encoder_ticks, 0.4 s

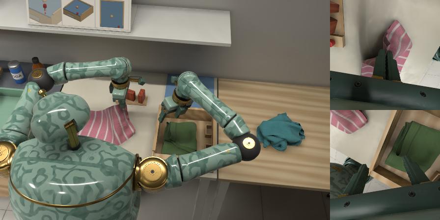R joints 123 72 -89 123 149 -106 50, 425 -263 190, 2 31 -95, 60 -77 -24, 69. L joints 116 1 -89 80 140 -115 27, 495 -59 155, -2 1 -100, -100 2 2, 2. Torso joints 203. Base. Camera -398 -320 1213, 64 6 -77, 11 -99 2
3447,2871,1037,3445,3741,842,2619,69,3369,2055,1037,2953,3641,735,2352,2,203,0,0,2048

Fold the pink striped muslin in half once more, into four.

3368,2871,1087,3462,3700,977,2412,72,3402,2107,1040,3020,3672,729,2377,0,203,0,0,2048
